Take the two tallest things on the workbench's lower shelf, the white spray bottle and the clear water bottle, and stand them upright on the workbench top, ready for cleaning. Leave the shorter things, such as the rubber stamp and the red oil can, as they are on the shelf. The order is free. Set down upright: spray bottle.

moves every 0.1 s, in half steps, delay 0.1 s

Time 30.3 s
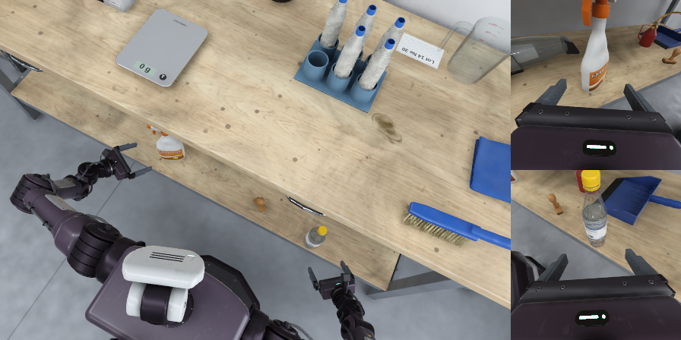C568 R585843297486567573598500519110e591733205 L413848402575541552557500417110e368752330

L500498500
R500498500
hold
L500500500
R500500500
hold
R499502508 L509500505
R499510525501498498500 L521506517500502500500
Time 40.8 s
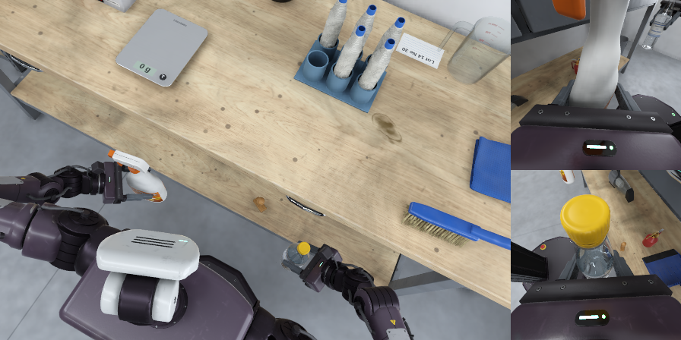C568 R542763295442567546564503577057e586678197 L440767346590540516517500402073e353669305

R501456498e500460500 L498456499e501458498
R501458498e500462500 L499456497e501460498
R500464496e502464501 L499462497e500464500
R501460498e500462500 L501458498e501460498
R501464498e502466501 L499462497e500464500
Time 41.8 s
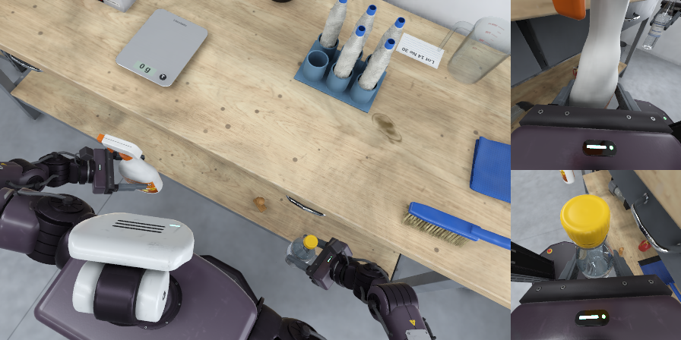C568 R542743295442567546564503577057e586658196 L440746346590540516517500402073e353650305

R501456498e500458500 L501454498e501456498
R501462498e502464501 L499460497e500464500
R499458497e500462500 L499458497e500460500
R501458498e500462500 L499458497e500460500
R500462496e502464501 L499460497e500462500
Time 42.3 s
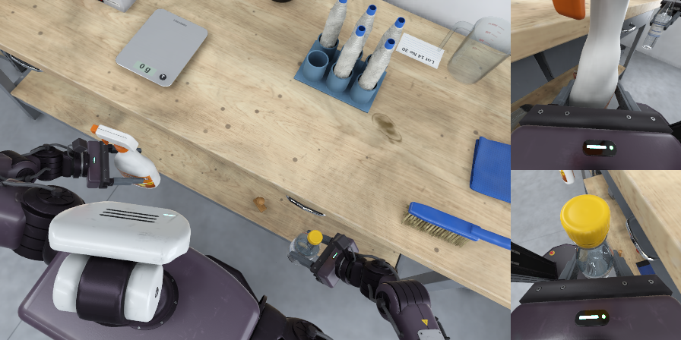C568 R542732295442567546564503577057e586647197 L440735346590540516517500402073e353639305

R501456498e500460500 L501454498e501458498
R501458498e500462500 L501456498e501458498
R500464496e502466501 L499462497e499464497
R499458497e502462501 L499458497e498462499
R501454498e502458501 L499454497e500456500
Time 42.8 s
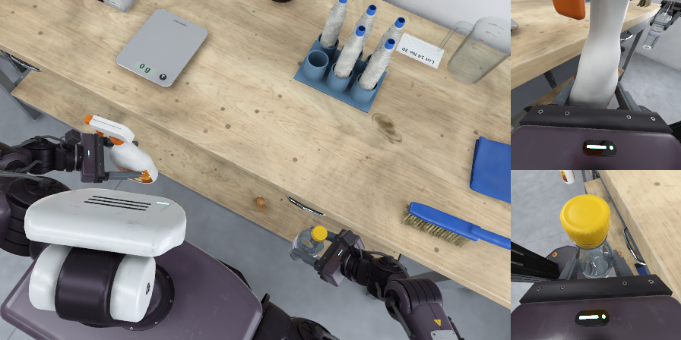C568 R542721295442567546564503577057e586637197 L440724346590540516517500402073e353628305

R501458496e501458503 L499456497e501456503
R500464496e503464503 L499462497e501462503
R499470497e503470503 L498468499e499470504
R501476498e503478503 L498476499e499478502
R501484498e501488503 L499482497e502488501
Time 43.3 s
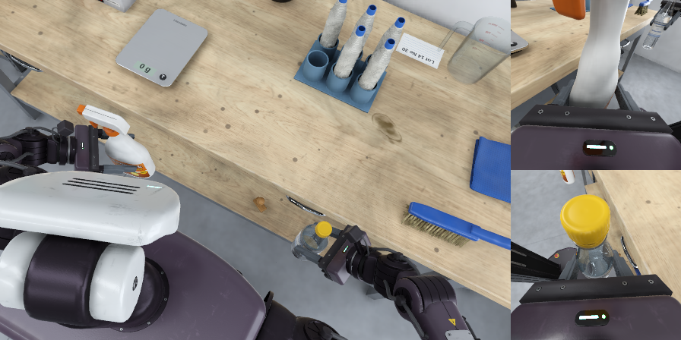C568 R542711295442567546564503577057e586625197 L440715346590540516517500402073e353617306

hold
hold
hold
hold
R502476505500498500500 L508474501500502500500
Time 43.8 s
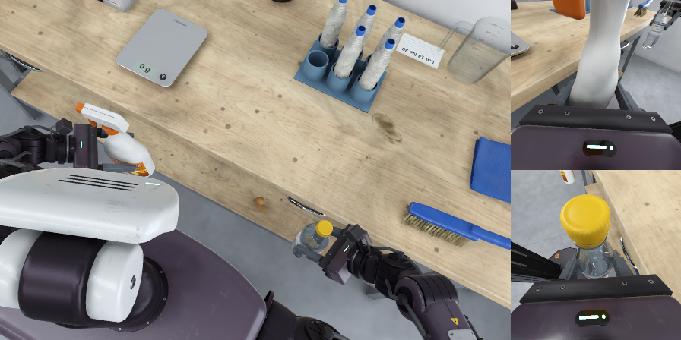C568 R542711295442567546564503577057e586624197 L440714346590540516517500402073e353616306

R506452513499494502500 L517454506500504500500
R509432522 L525436514500506500500
R510420530 L533422521501506498500
R513414539 L541416528501506498500
R516414549503506499500 L547418535501506498500
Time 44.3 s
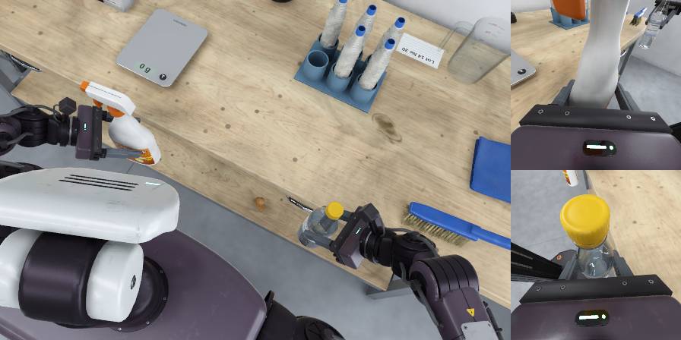C568 R544695302440567544562504578057e586624197 L447699350591540512513499401073e354611301

R522424562503512497500 L553424546501506498500
R524436567505514498500 L559434552501504498500
R528452573504516500500 L563448560503502499500
R529466575503520499500 L568460564
R530480578503520499500 L573476566
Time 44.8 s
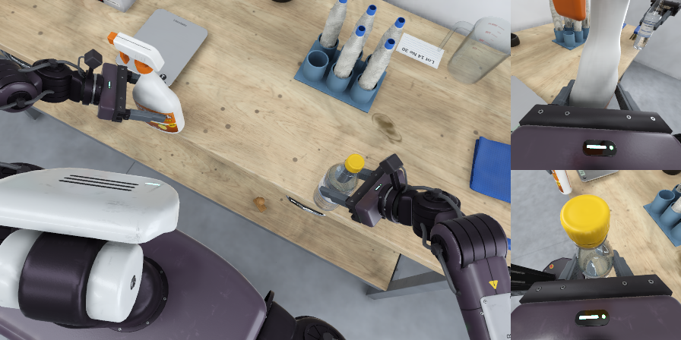C568 R551678323448567554573501569057e593638209 L465682367591540507508499400073e353620310

R532490578503520499500 L574488564503498499500
R529502575500520500500e514540571 L574498560503496499500
R528512568500518500500 L568506553502494501500
R521524551500514500500 L552520539
R513534528500508500500 L534532523
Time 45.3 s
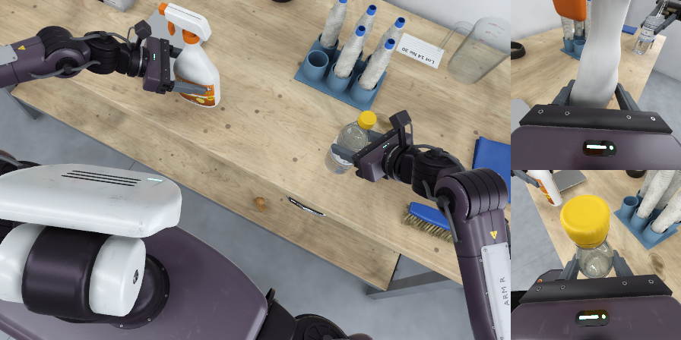C568 R559681343458567561583501556057e597649227 L484684383591541510511500401073e361639330

R503534508 L511536504
R497528492 L495530492
R496516488 L491516490
R499502491
hold
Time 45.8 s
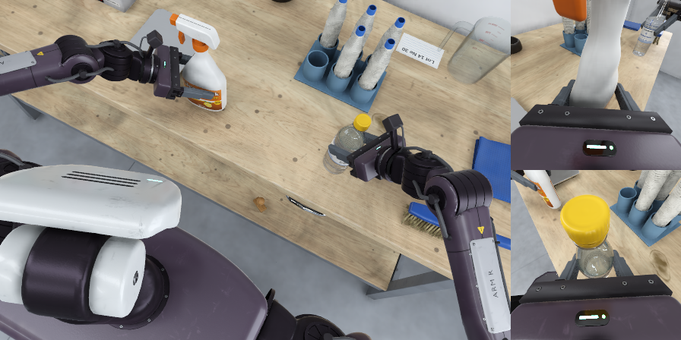C568 R559688344459567562584500554057e596651227 L485692383591541510511500401073e362642332

hold
hold
R499500497 L499498497
R498504495 L498502495
R500506496 L498506495
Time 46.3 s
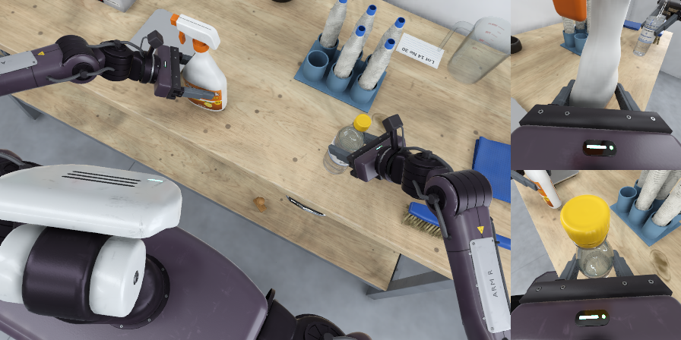C568 R560688344459567562584501555057e596651227 L486692383591541510511500401073e362642332

R500506496 L499506497
R499508497 L499506497
R500508496 L499506497
R500508496 L499506497
R500508496 L497508497
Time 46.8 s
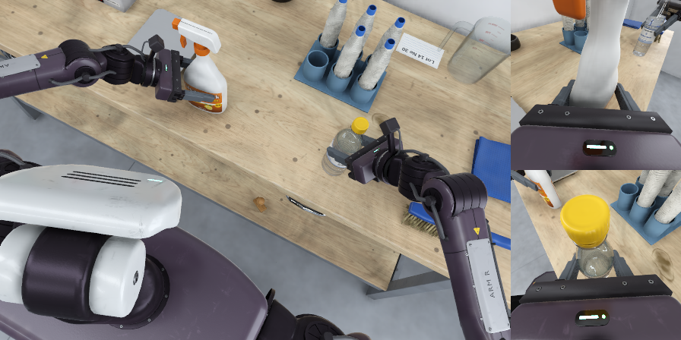C568 R559691344459567562584500555057e596651226 L486695384591540510511500401073e363643332

R500496496500500500500 L499496497
L499496497
R501496498
hold
R499496497
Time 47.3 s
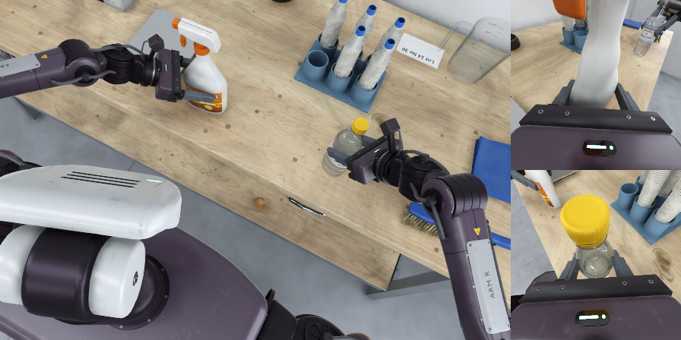C568 R560691344459567562584500555057e596651226 L486695384591541510511500401073e363644332

hold
R499498497500500500540 L499498497500500500537
R499500497500500500540 L499500497
R499500497500500500540
R499502497500500500540
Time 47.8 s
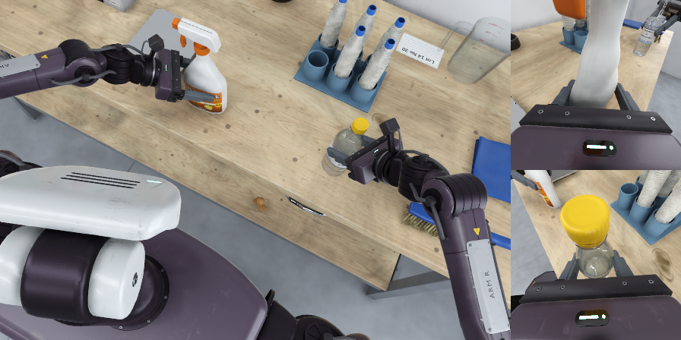C568 R559691344459567562584500555058e596652226 L486695384591541510511500401078e363644332

R501502498500500500540 L499502497
R501500498500500500532
L499498497
R499496497
R503494493 L493494497
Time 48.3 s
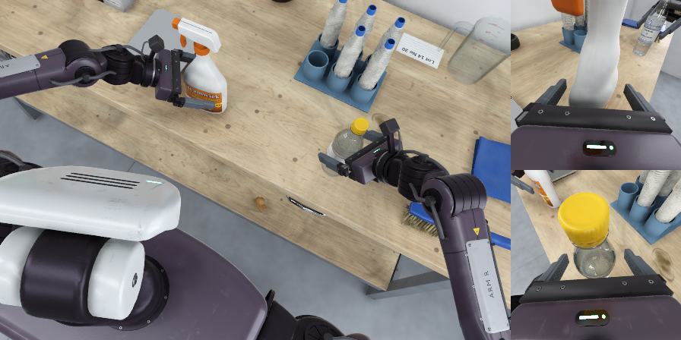C568 R560691344459567562584500555110e596652226 L486695383591541510511500401110e363644332

R510488478 L478488496
R520482465 L460482493
R529476451 L443476491
R535472442 L436472489
R536472439 L431472489
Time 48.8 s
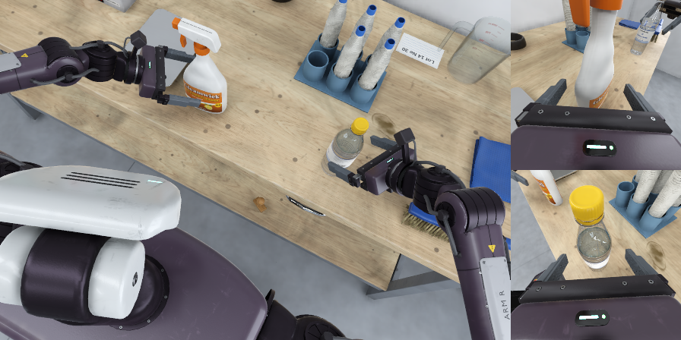C568 R566686334460567562584500555110e595643215 L474690382591541510511500401110e358634325

R536472443 L433474490
R530478449 L441478493
R527482457 L451480494
R521484467 L461484496
R514488475 L472488496
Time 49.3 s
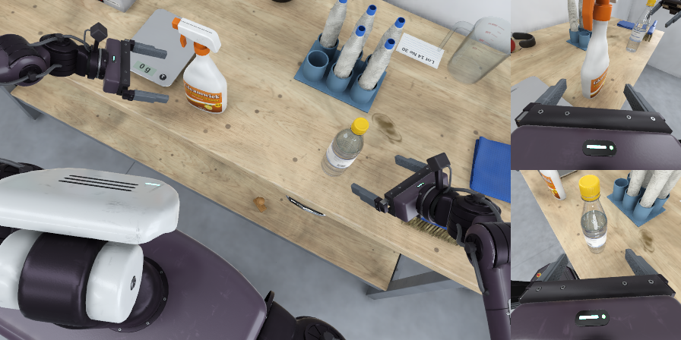C568 R574681322460567562584500554110e591632203 L459685380591541510511500401110e354623316

R507492488 L486494497
hold
hold
R499500497
hold
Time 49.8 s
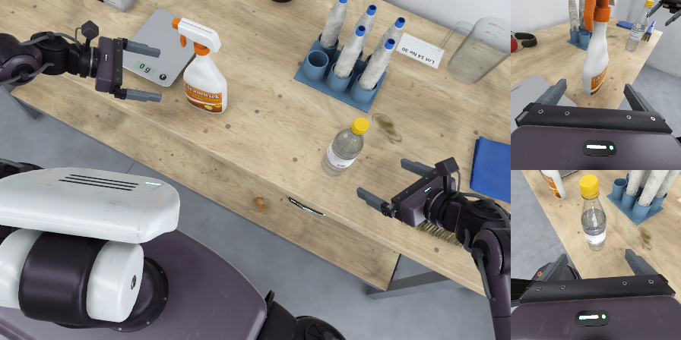C568 R575679320459567562584500555110e589630201 L457684380591541510511500401110e354621313

hold
hold
hold
hold
hold
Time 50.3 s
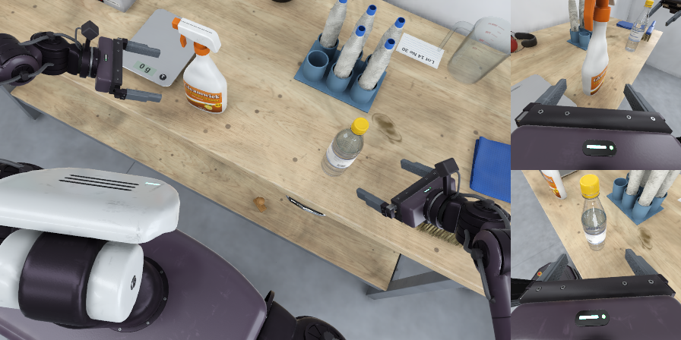C568 R575679320459567562584500555110e589629201 L457684380591541510511500401110e354621313

hold
hold
hold
hold
hold
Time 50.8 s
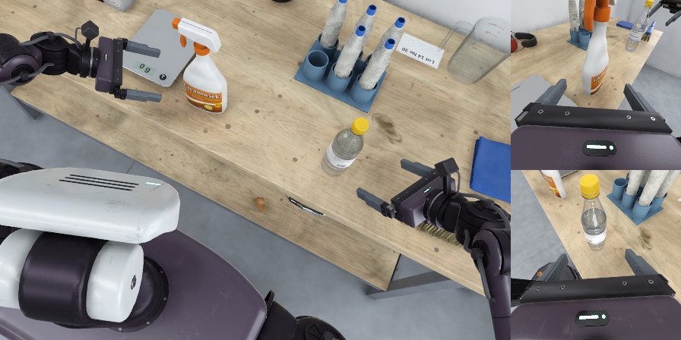C568 R575679320459567562584500555110e589629201 L457684380591541510511500401110e354621313

done
